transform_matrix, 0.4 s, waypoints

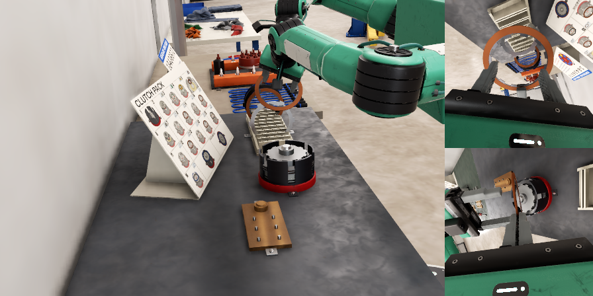R 487 -111 1125, 26 68 -68, -1 -70 -71, 2. L 504 -36 1106, 0 -71 -71, 87 -35 35, 68. Camera 699 1196 1450, -2 -92 -39, -100 5 -7
right matrix: 0.966 -0.009 0.259 0.487 -0.190 -0.704 0.684 -0.111 0.176 -0.710 -0.682 1.125; gripper: 0.002
left matrix: 0.498 0.867 -0.003 0.504 0.613 -0.354 -0.706 -0.036 -0.613 0.350 -0.708 1.106; gripper: 0.068

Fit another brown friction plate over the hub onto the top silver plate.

right matrix: 0.966 -0.010 0.259 0.487 -0.191 -0.704 0.684 -0.111 0.176 -0.710 -0.682 1.125; gripper: 0.000
left matrix: 0.500 0.866 -0.007 0.503 0.614 -0.361 -0.702 -0.042 -0.610 0.347 -0.712 1.100
